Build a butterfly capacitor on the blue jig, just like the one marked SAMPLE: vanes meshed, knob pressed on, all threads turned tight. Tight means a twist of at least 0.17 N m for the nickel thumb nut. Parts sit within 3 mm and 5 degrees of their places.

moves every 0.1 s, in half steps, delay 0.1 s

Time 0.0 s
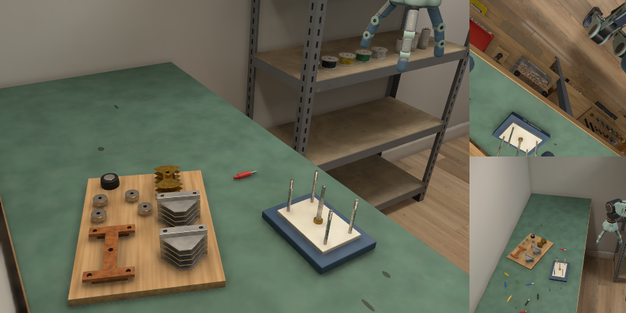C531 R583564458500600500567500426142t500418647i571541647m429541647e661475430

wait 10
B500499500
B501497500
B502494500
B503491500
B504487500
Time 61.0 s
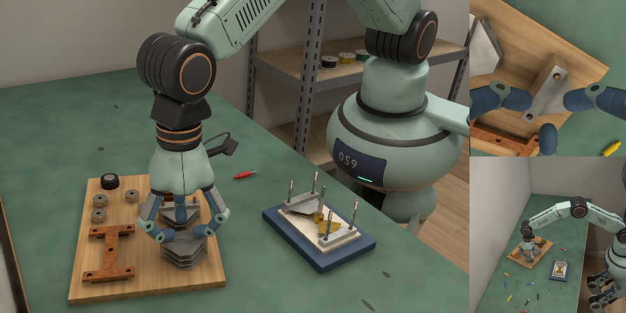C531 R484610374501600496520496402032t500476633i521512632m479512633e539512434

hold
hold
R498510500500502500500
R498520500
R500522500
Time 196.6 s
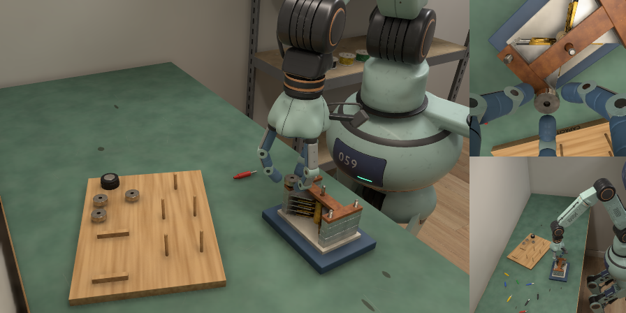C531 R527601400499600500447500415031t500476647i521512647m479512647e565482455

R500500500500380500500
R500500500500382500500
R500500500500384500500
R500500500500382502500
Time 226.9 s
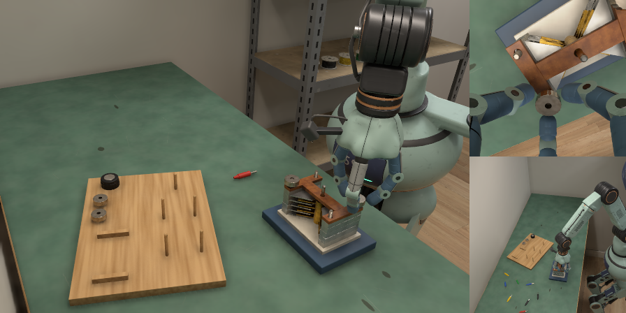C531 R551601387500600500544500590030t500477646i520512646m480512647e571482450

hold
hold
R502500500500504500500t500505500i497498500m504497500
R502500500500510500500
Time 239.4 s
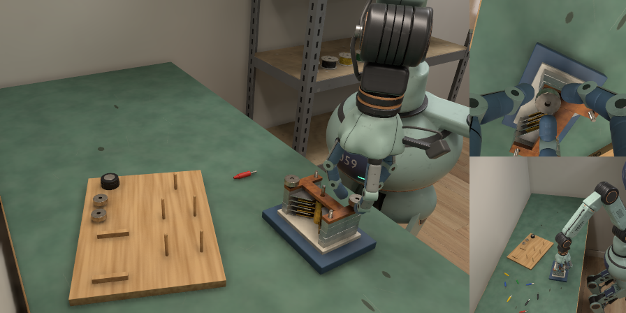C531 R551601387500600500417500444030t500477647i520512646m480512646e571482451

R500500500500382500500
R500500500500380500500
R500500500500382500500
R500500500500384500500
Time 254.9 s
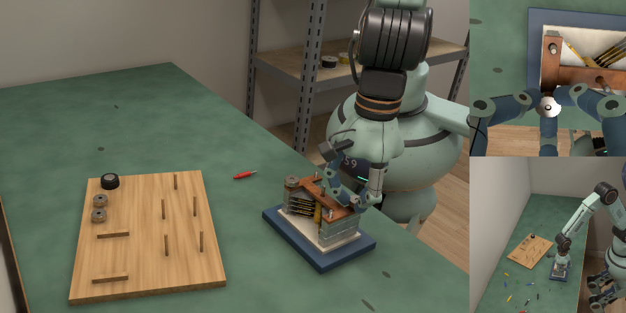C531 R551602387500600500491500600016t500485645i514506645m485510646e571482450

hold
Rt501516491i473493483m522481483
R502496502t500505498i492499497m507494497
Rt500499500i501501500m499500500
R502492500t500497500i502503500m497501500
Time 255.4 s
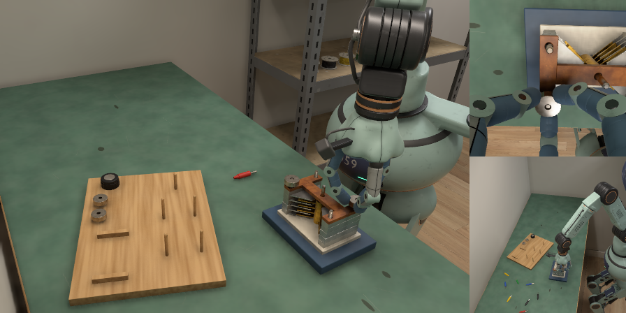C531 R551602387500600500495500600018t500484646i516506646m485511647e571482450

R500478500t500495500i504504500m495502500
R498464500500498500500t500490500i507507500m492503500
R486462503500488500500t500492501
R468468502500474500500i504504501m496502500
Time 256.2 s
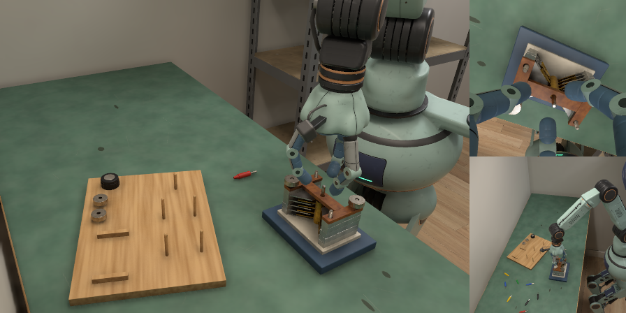C531 R534593388501600500451501587038t500473647i524514647m476514647e568481453

R369500508500402502500
R365500509500400502500
R365502509498400502500
R369502508498402502500
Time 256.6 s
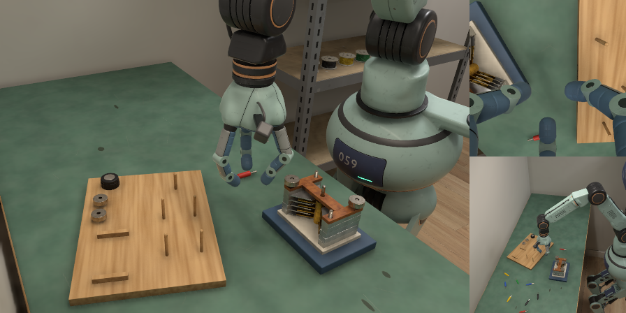C531 R504593391501600500405501531038t500473647i524514647m477513647e556488449

R369500508498402502500
R367504509500402502500
R367518509500402502500
R367532507498400502500
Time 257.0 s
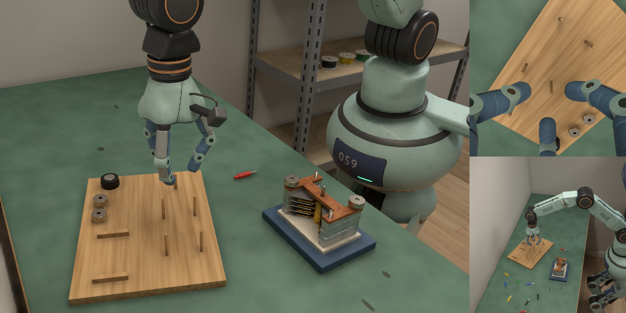C531 R476594393501600500409501459038t500473647i524514647m477513647e541500445

R375550505498402502500
R389560505499412504500
R418552505499434504500
R450532503498460502500
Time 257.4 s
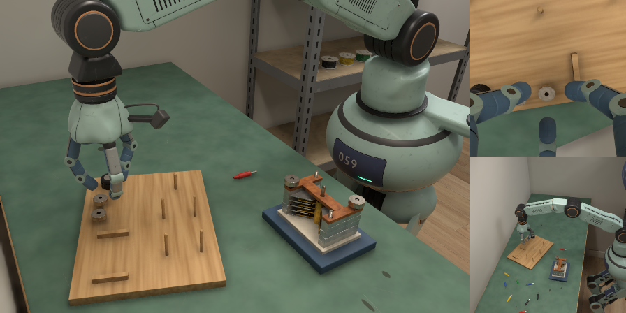C531 R450604396501600500455500411038t500473647i524514647m477513647e523524442

R477516498500480502500
R493506497500494502500
hold
hold
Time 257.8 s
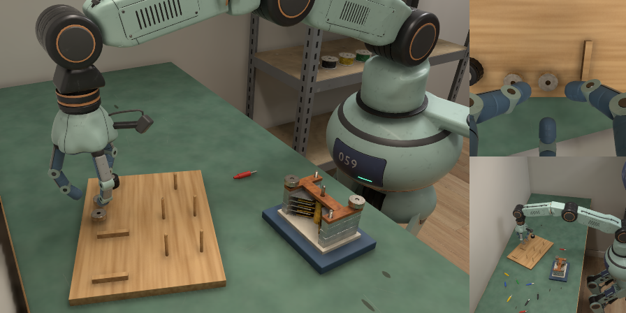C531 R445607396500600500467500405038t500473647i524514647m477513647e519535441

R502500500500512500500
R502502500500522500500
R500510500500516500500
R500520500
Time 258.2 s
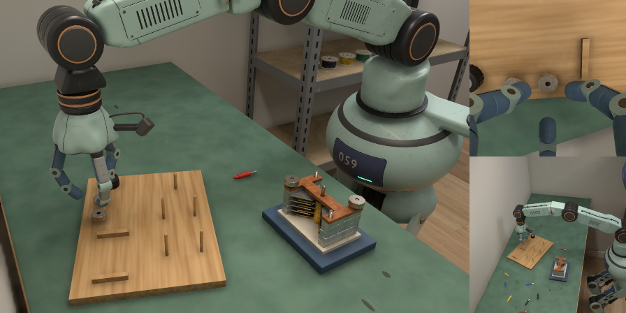C531 R446608396500600500458500409038t500473647i524514647m477513647e519534441

R500538500
R500550500
R500546500
R500528498
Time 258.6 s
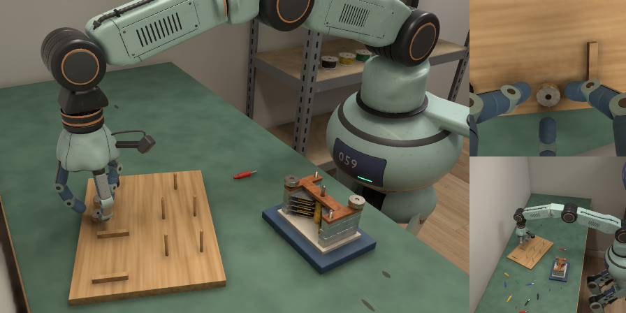C531 R446617396500600500458500409038t500473647i524514647m477513647e518537441

R500512500
hold
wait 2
Rt500505500i495497500m505497500
hold
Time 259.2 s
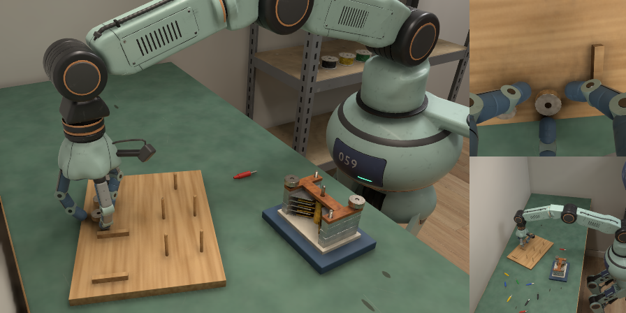C531 R446619396500600500458500409038t500473647i524514647m477513647e518538441

Rt500505500i495497500
Rt500505500i495497500m505497500
Rt500505500i495497500m505497500
Rt500505500i495497500m505497500
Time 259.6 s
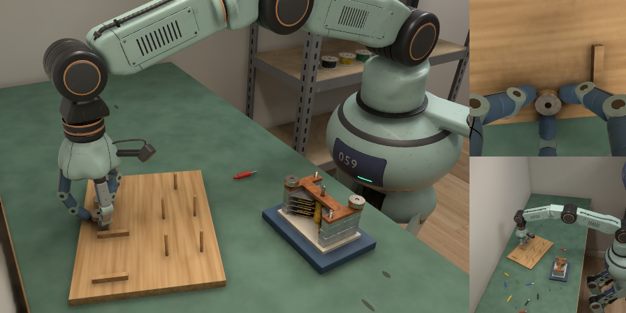C531 R446619396500600500458500409026t500479647i518511647m482510647e518538441

Rt500501500i497498500m505497500
R500502500t500505498i493496497m506497497
Rt500509495i487493492m512493492
Rt500514493i482490489m517491489
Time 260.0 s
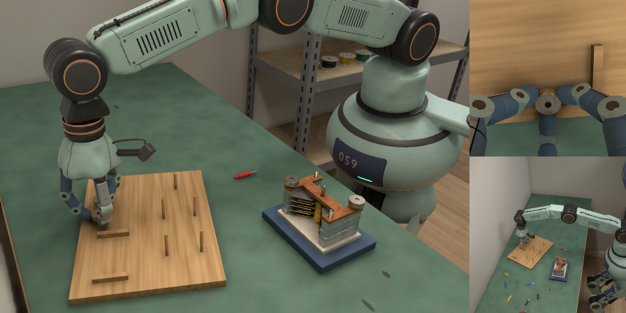C531 R446619396500600500458500409021t500481647i516509648m485509648e518538441

R500492500
R500474500m515492491
R500450500t500512494m515492492
R500428500
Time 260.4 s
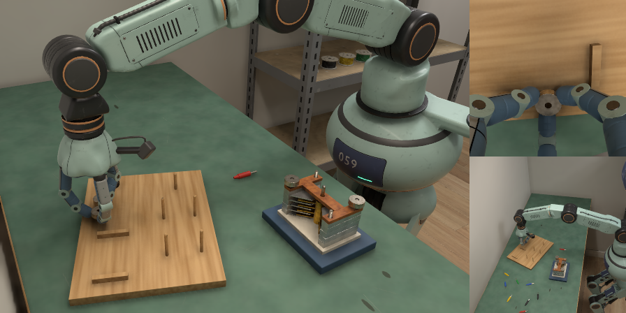C531 R446617396500600500458500409018t500483646i515509647m486508646e518537441

R513414502500486500500
R533414504500464500500
R563428509500438500500
R592452513500414500500
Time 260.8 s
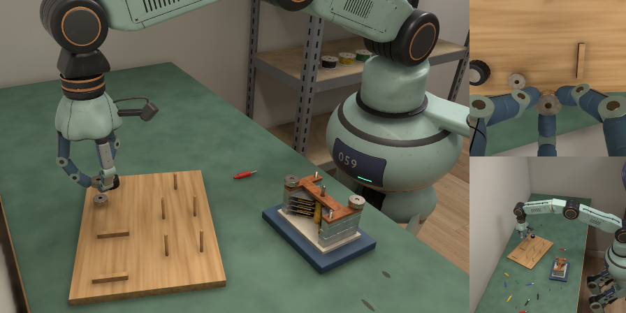C531 R449600396500600500469500405018t500483646i515509647m485508646e522526442

R615474517500400500500
R622490520502396500500
R626498519502394500500
R628500519502394498500i484489490m516493492
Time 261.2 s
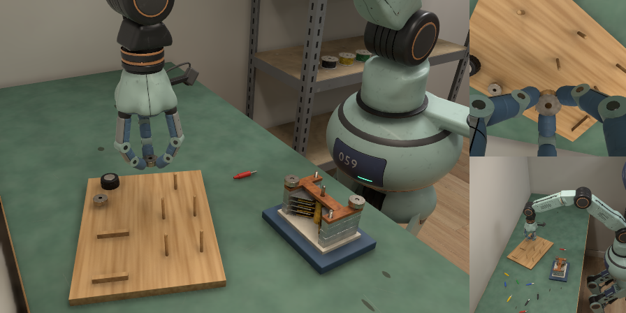C531 R472593399499600499540500408018t500483646i515509647m485508646e539501448

R630500520502392498500
R624500519502394500500
R626502519502392500500
R626500519502394498500
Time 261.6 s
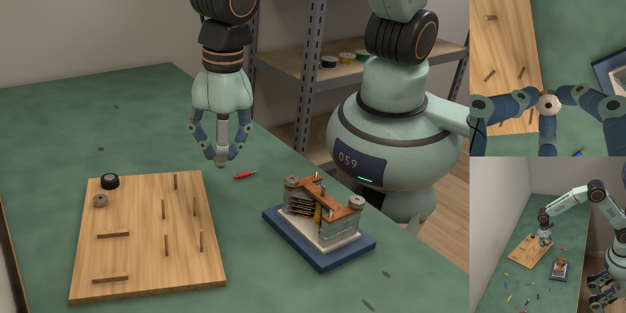C531 R500593402499600499594501466018t500483646i516508647m486508646e555486454

R621500518502396498500
R617500519502396498500
R601504516502408498500
R571512511500428498500
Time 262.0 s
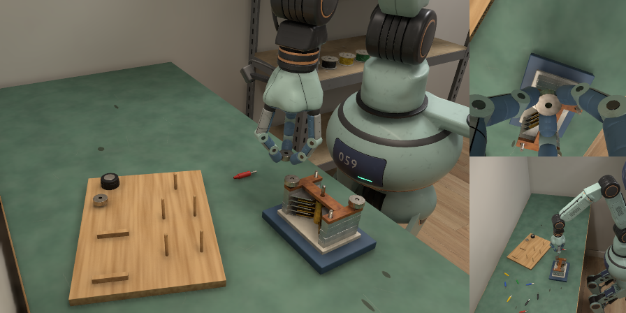C531 R527593406499600500589501545018t500483646i516508647m486508646e569478462

R544518506500452498500
R516520501500480498500
R504518499
hold
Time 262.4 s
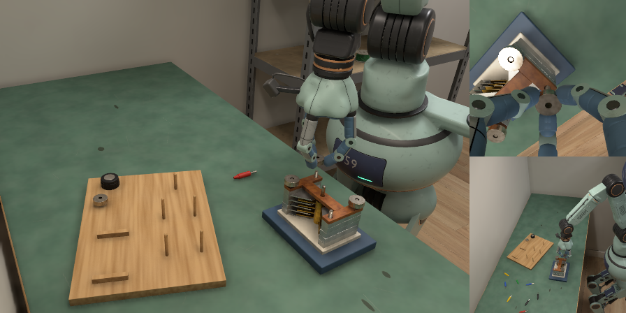C531 R538596407500600500566500575018t500483646i516508647m486508646e572476464

R500502500
hold
hold
R500502500
R502506500
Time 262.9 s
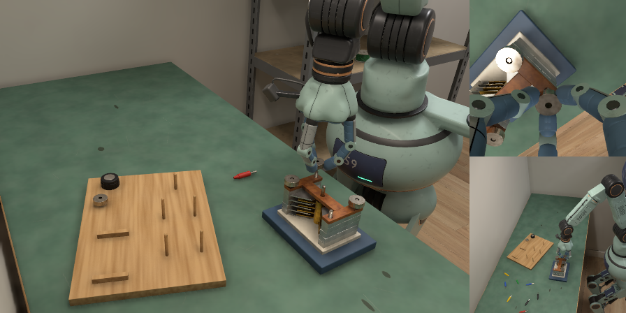C531 R538598407500600500566500575018t500483646i516508647m486508646e572477463

R502508500
R502510500
R500510500
R500510500
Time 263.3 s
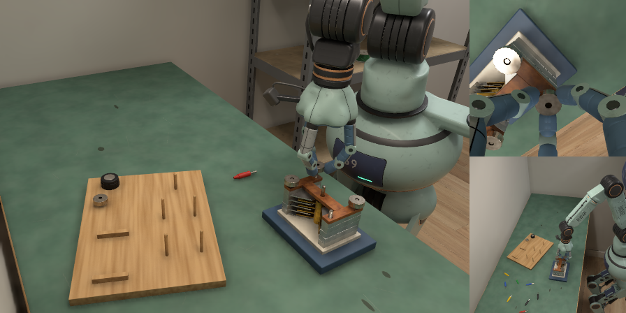C531 R539600407500600500566500575018t500483646i516508647m486508646e571477462

R500510500
R500506500i482491490m514493493
hold
R500502500
hold
R500502500500504500500t501511495i484491491
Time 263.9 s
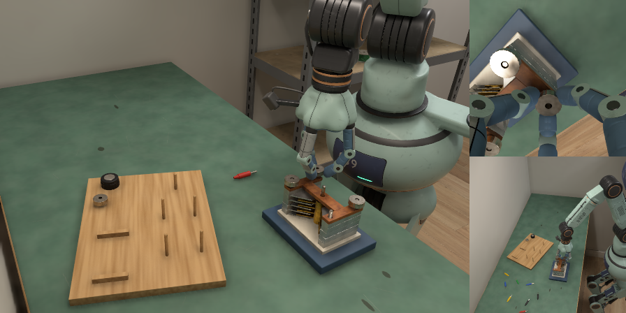C531 R538601407500600500566500575018t500483646i515509646m486508646e570478461

R500502500502526500500t501510496i485491492m513494494
R500502500502552500500t501509496i486492492m512494494
R500502500500580500500m511495494
R500502500500604500500t501509496i487493493m511495495
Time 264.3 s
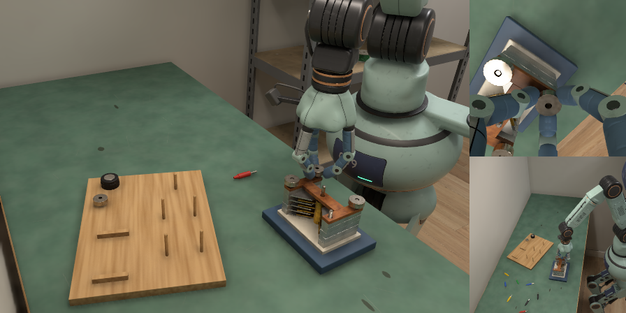C531 R538601407500600500584500554018t500483646i516508646m486508646e570478461

R500502500500614500500t501508496m510495495
R500502500500614500500
R500502500500616500500
R502502500500614500500t501508497i487494494
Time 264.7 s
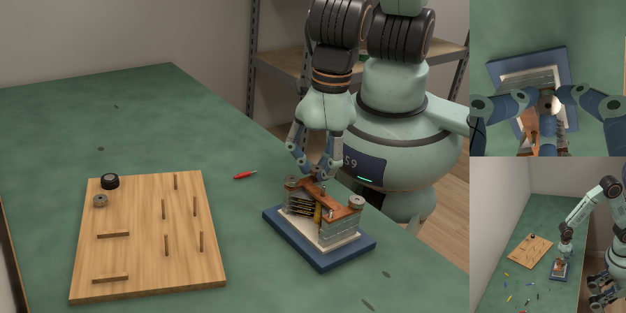C531 R538601407500600500596500473019t500482646i516508646m486508646e570478461

R502502500500616500500t501508497m509495496
R502502500500616500500t501508497
R502502500500614500500
R502502500500614500500
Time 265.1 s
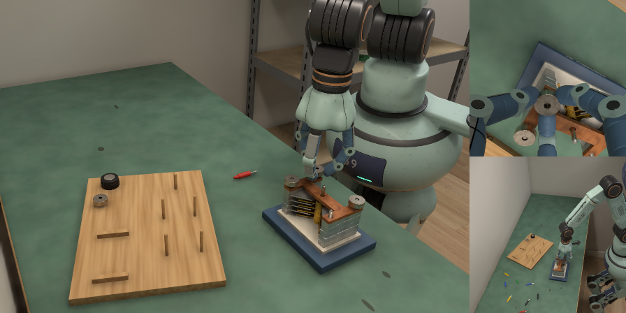C531 R538601407499600500540500408019t500482646i515508646m485508646e570478461

R502502500500614498500
R502502500500614498500
R502502500500614500500
R502502500500612500500
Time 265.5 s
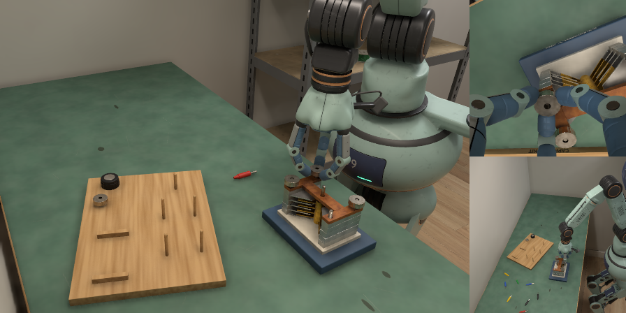C531 R538601407500600500455500411019t500482646i514509646m484508647e570478461

R502502498500614500500
R502502498500616500500i490493494m511496495
R502500498500614500500
R500500498500614500500
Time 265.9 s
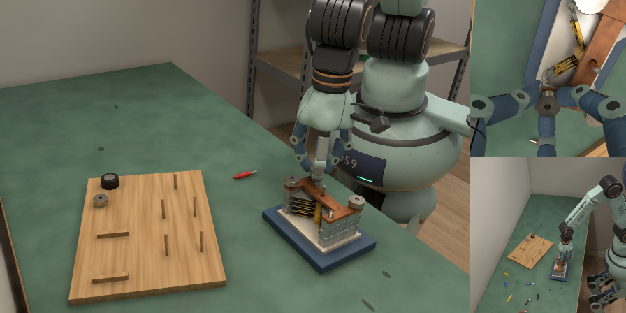C531 R538601408500600501403500476019t500483646i515509646m484508647e570478461

R500502498498616500500
R500502498498618500500
R500500498500616500500
R500500498500616500500
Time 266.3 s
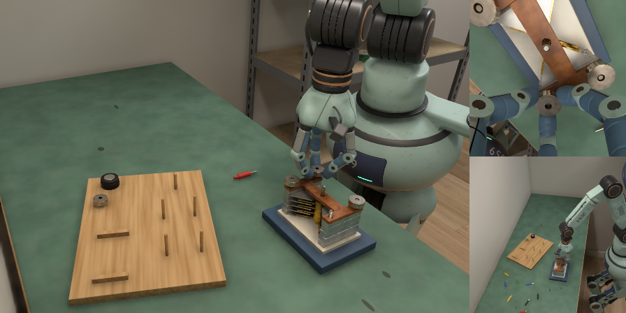C531 R538601408500600500420500560019t500483646i515509646m485509646e570478461

R500502498500614500500
R500500498500616500500
R500500498500612500500
R500500498500608502500
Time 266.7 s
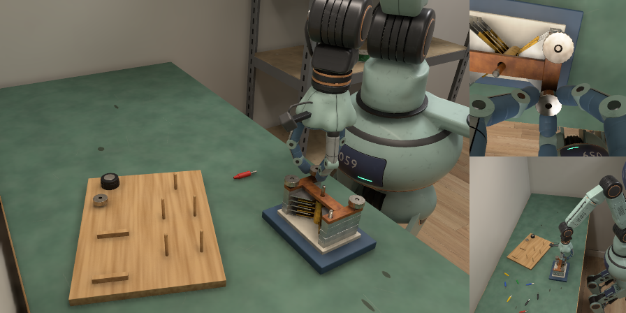C531 R539601407500600500494500600019t500483646i516509646m485509646e570478461

R500500500500570502500
R500500500500526500500
hold
hold
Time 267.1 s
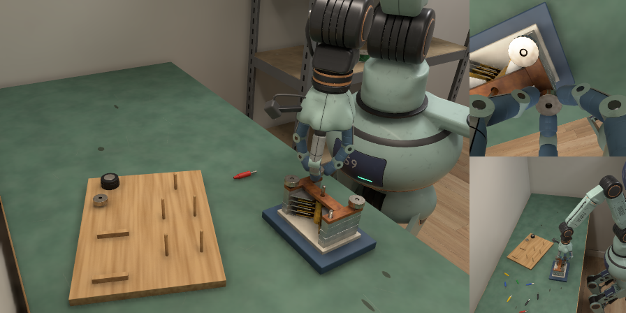C531 R539601407500600500536500593019t500483646i516509646m486509646e570478461

R500500500500496500500t500504498i493496497m506497497
R498498500500492500500t500501500i499500500m501500500
R498498500500486500500t500498500i502501500m498501500
R498498500500474500500t500496500i504502500m497502500
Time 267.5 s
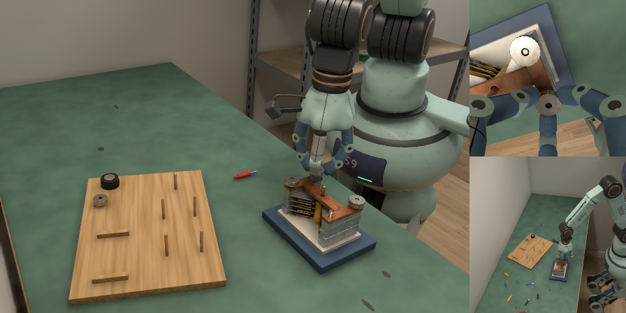C531 R538601407500600500531500595021t500482646i516510647m484509647e570478461

R498498500500436500500t500496500m497502500
R498498502500400500500t500497500
R500500502500386500500m498501500
R500500500500384500500t500499500
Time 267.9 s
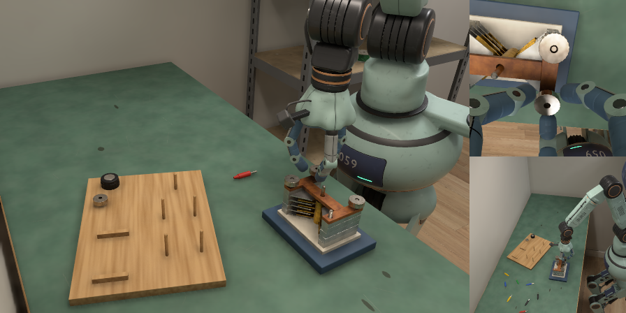C531 R538601408500600500476500597028t500478646i520511647m481511647e570478462

R498500500500382500500t500499500
R498500500500382500500t500499500
R500500500500384500500t500499500
R500500500500382500500
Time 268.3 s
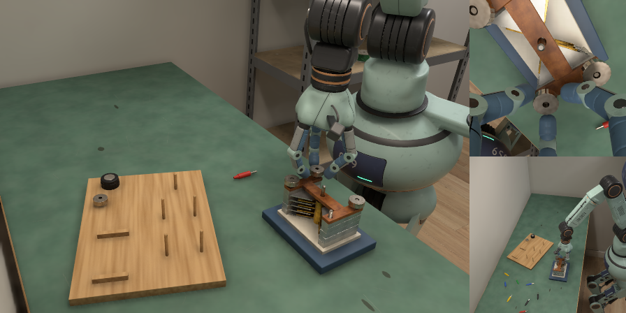C531 R538601408500600500409499542030t500477646i520511647m480512647e570478462

R500500500500384498500
R500500500500380498500
R500500500500382500500
R500500500500384500500
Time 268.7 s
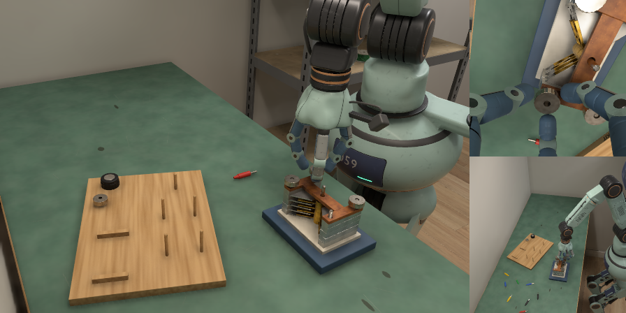C531 R538601408500600500410500455030t500477646i520511647m480512647e570478462

R500500498500380500500
R500500498500382500500
R500500500500382500500
R500500502500382500500
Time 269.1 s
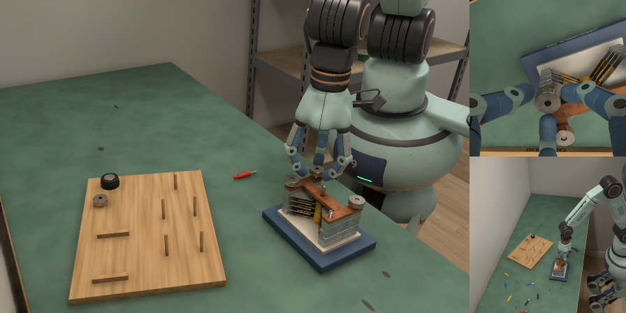C531 R538601407500600500479500402030t500477646i520511647m480512647e570478461

R500500500500382500500
R500500500500382500500
R500500500500380500500
R500500500500382500500
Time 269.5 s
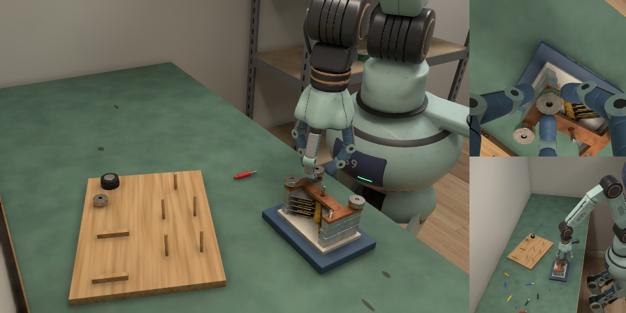C531 R538601408500600500563500422030t500477646i520511647m480512647e570478462

R500500500498380500500
R500500500498382500500
R500500500500384502500
R500500500500382502500
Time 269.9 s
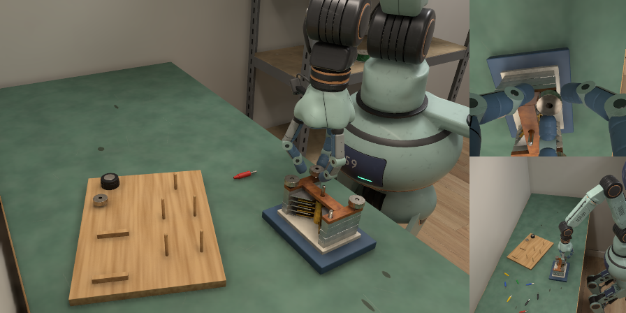C531 R538601408500600500600500502030t500477646i520511647m480512647e570478462

R500500500500382500500
R500500500500390500500
R500500500500432500500
R500500500500476500500
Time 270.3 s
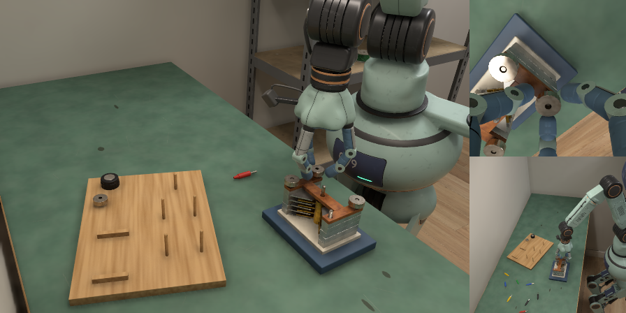C531 R538601408500600500566500575030t500477646i520511647m480512647e570478462

hold
hold
R502502500500506500500t500505500i496498500m505497500
R504502497500510500500
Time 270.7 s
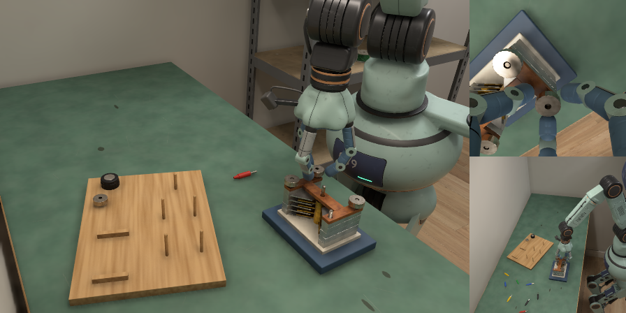C531 R538601408500600500563500577030t500477646i520511647m480512647e570478462

R502500498500514500500i495498500m505497500
R500500500500526500500t500505500i498499500m505497500
R500500500500564500500i499500499m501499499
R500500500500600500500t500501500i498499499m502498499
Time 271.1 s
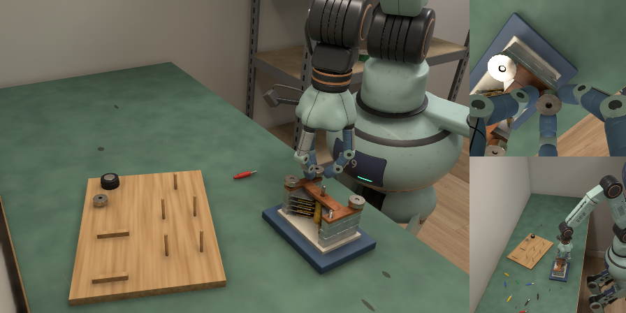C531 R538601407500600500577500564021t500482647i517510647m484510648e570478461

R500500500500614500500t500503498i493496497m506495496
R500500500500618500500t500506497i489494496m510493495
R500500500500618500500t500509495i487493494m512493494
R500500500500618500500
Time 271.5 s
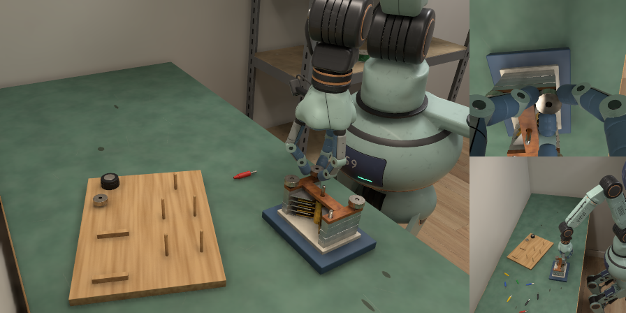C531 R538601407500600500599500484019t500482647i517509647m486508646e570478461

R500500500500620500500m511495495
R502500500500622498500
R502500500500618498500i488495494
R502500500500620500500
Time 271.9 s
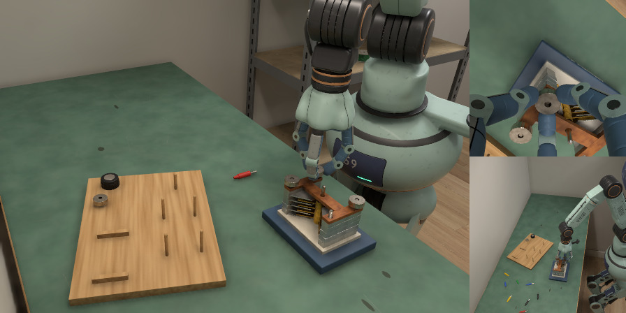C531 R538601407500600500548500412019t500482646i516508646m486507646e570478461

R502500500500618500500
R502498500500620500500
R502498500500618498500
R502500498500616498500i490494495
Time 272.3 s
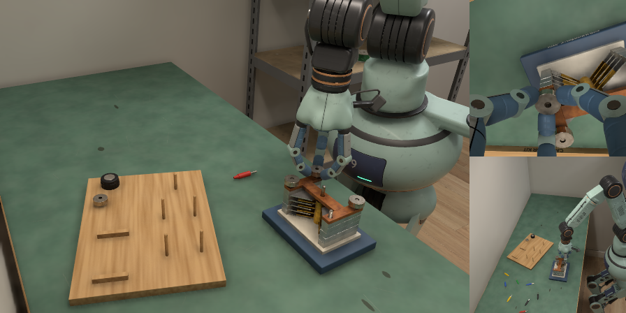C531 R538601408500600500461500408019t500482646i515508646m485507647e570478461

R502500498500618500500
R502498498500618500500
R502498498500618500500
R501498496500618500500
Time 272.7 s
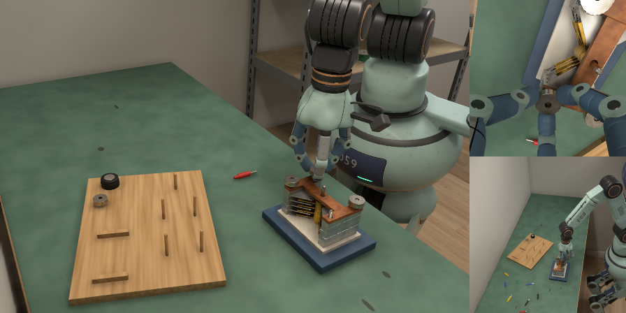C531 R538601408500600500404500472019t500482646i516508646m485507647e570478461

R501498496500620500500
R499498496498618500500
R499500496498618500500
R499498496500616500500
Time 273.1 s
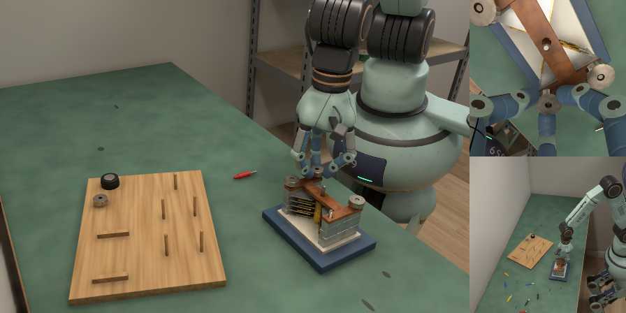C531 R539601408500600500419500559019t500483646i516509646m485508647e570478461

R499498496500618500500
R498498498500618500500
R498498498498618500500
R498498498500612500500
